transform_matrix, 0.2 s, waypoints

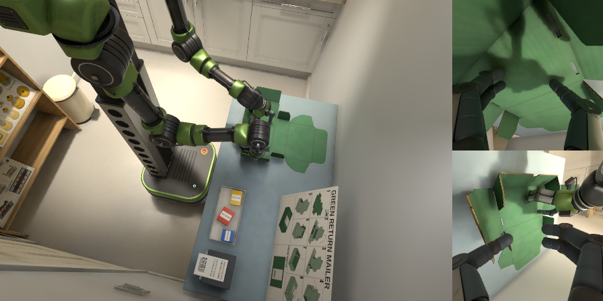R 504 -100 1060, 4 63 -77, -3 77 63, 41, tips 0 -30 130, 12 28 130, -12 28 130. L 509 53 921, 17 -20 -97, 69 72 -3, 72, tips 0 45 146, 12 -44 146, -12 -44 146. Base. Camera 475 -634 2105, -8 40 -91, 97 22 1
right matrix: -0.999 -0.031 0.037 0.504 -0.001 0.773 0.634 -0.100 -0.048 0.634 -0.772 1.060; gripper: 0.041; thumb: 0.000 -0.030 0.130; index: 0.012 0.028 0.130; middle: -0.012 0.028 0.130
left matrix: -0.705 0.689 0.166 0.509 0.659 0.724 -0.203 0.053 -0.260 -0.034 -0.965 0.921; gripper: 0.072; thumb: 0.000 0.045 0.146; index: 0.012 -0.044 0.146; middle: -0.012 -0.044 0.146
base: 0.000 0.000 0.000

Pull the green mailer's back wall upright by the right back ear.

right matrix: -0.999 -0.024 0.026 0.526 -0.006 0.845 0.535 -0.111 -0.035 0.534 -0.845 1.066; gripper: 0.045; thumb: 0.000 -0.031 0.130; index: 0.012 0.030 0.130; middle: -0.012 0.030 0.130
left matrix: -0.708 0.687 0.161 0.508 0.658 0.725 -0.203 0.053 -0.256 -0.037 -0.966 0.908; gripper: 0.057; thumb: 0.000 0.039 0.145; index: 0.012 -0.033 0.147
